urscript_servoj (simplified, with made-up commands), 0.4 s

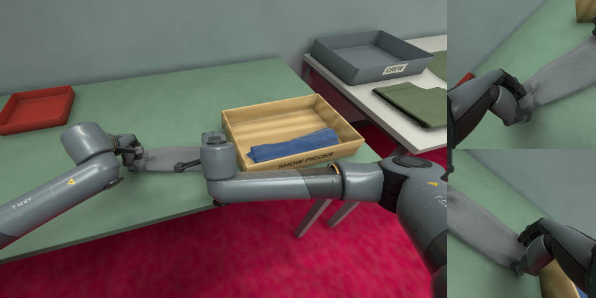R joints 57 36 -81 113 10 -80 92, 542 42 31, 22 2 -98, 97 9 22, 46, tips 17 16 124, 26 78 125, 6 78 125, -15 78 121. L joints 9 66 -28 130 29 -73 63, 513 267 39, -1 -1 -100, -99 -15 1, 35, tips 17 -20 124, 26 -71 125, 6 -73 124, -15 -72 121. Torso joints 583. Base. Head 0 49. Camera 128 0 536, 66 0 -75, 0 -100 0
right: servoj([0.9970, 0.6363, -1.4126, 1.9695, 0.1802, -1.3890, 1.6078])
right: rq_move(133)
right: set_thumb([0.017, 0.016, 0.124])
right: set_index([0.026, 0.078, 0.125])
right: set_middle([0.006, 0.078, 0.125])
right: set_ring([-0.015, 0.078, 0.121])
left: servoj([0.1549, 1.1603, -0.4828, 2.2768, 0.5063, -1.2770, 1.1033])
left: rq_move(161)
left: set_thumb([0.017, -0.020, 0.124])
left: set_index([0.026, -0.071, 0.125])
left: set_middle([0.006, -0.073, 0.124])
left: set_ring([-0.015, -0.072, 0.121])
set_torso([0.583])
set_base([0.000, 0.000, 0.0000])
set_head([0.0018, 0.8493])

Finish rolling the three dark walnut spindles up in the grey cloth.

right: servoj([0.9972, 0.6357, -1.4126, 1.9677, 0.1825, -1.3878, 1.6069])
right: rq_move(134)
right: set_thumb([0.017, 0.016, 0.123])
right: set_index([0.026, 0.078, 0.124])
right: set_middle([0.006, 0.077, 0.125])
right: set_ring([-0.016, 0.078, 0.121])
left: servoj([0.1559, 1.1602, -0.4830, 2.2761, 0.5071, -1.2773, 1.1028])
left: rq_move(204)
left: set_thumb([0.017, -0.028, 0.124])
left: set_index([0.024, -0.060, 0.124])
left: set_middle([0.006, -0.064, 0.125])
left: set_ring([-0.013, -0.062, 0.121])
set_base([0.000, 0.000, -0.0002])
set_head([0.0029, 0.8482])
